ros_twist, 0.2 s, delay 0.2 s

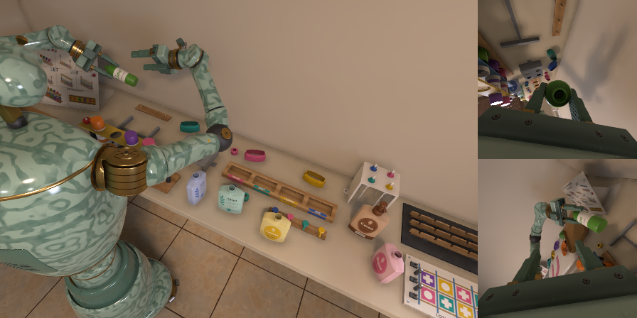R 519 -82 397, 0 98 -21, 50 -18 -84, 68. L 586 89 292, 16 -79 -60, 82 -23 52, 43. Base. Camera -314 -554 902, 67 7 -74, 18 -98 8

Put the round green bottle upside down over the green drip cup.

right_twist: {linear: {x: 0.000, y: 0.000, z: 0.000}, angular: {x: 0.00, y: 0.00, z: 0.00}}
right_gripper: {position: 0.068}
left_twist: {linear: {x: -0.096, y: -0.064, z: 0.112}, angular: {x: -0.68, y: 0.87, z: 0.14}}
left_gripper: {position: 0.039}
cmd_vel: {linear: {x: 0.000, y: 0.000}, angular: {z: 0.00}}
